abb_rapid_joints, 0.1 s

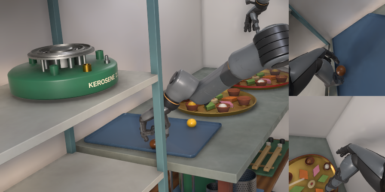R joints 67 79 -41 64 -117 82 -143, 657 -489 249, -1 1 -100, 77 -64 -2, 96, tips 17 -13 122, 29 106 123, 6 107 125, -18 107 121. L joints 62 105 -90 117 48 -40 79, 543 470 39, 0 0 -100, -91 -42 0, 27, tips 17 -16 123, 26 -77 125, 6 -44 75, -13 -40 66. Torso joints 606. Base. Camera -270 1459 568, 62 -73 -29, -77 -63 -7
T_ROB_R: MoveAbsJ [67.5,78.7,-41.4,64.0,-117.5,82.5,-142.6], vmax, fine, tool0;
T_ROB_R: g_MoveTo 96.0;
T_ROB_R: Set_thumb [16.8,-12.7,121.9];
T_ROB_R: Set_index [29.1,106.0,123.5];
T_ROB_R: Set_middle [5.6,107.0,124.6];
T_ROB_R: Set_ring [-18.0,106.8,121.1];
T_ROB_L: MoveAbsJ [62.0,104.8,-89.7,116.6,48.5,-40.3,78.8], vmax, fine, tool0;
T_ROB_L: g_MoveTo 27.4;
T_ROB_L: Set_thumb [16.7,-16.4,123.4];
T_ROB_L: Set_index [26.3,-76.9,125.2];
T_ROB_L: Set_middle [5.6,-43.8,74.9];
T_ROB_L: Set_ring [-13.1,-40.3,66.4];
Set_torso [606.4];
Set_base [0.0,0.0,0.0];

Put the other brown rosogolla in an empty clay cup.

T_ROB_R: MoveAbsJ [67.4,78.8,-41.4,64.0,-117.4,82.4,-142.6], vmax, fine, tool0;
T_ROB_L: MoveAbsJ [61.0,104.1,-90.0,116.2,46.6,-39.6,80.3], vmax, fine, tool0;
T_ROB_L: g_MoveTo 19.0;
T_ROB_L: Set_thumb [16.7,-22.4,123.5];
T_ROB_L: Set_index [25.3,-70.9,125.2];
T_ROB_L: Set_middle [5.6,-43.9,75.0];
T_ROB_L: Set_ring [-13.2,-40.4,66.1];
